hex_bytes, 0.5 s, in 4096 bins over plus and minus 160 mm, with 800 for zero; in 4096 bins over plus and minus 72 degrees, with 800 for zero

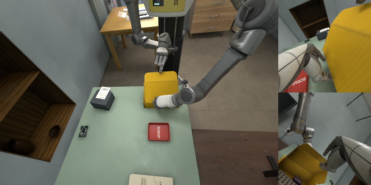R 53 516 539, -27 66 -70, -6 -74 -67, 14, tips 15 29 134, 17 72 135, 7 47 81, -11 44 71. L 39 654 394, -7 96 27, 100 8 -3, 31, tips 13 -18 134, 16 -84 136, 7 -47 80, -11 -44 71. Base. Camera 715, -11 79 60, 99 14 0

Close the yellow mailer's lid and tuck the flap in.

8687B29AE8708217D6DC08008008008008008008008008008008008007FA802803800800800B3E800800800800800800800800800800800800800800800
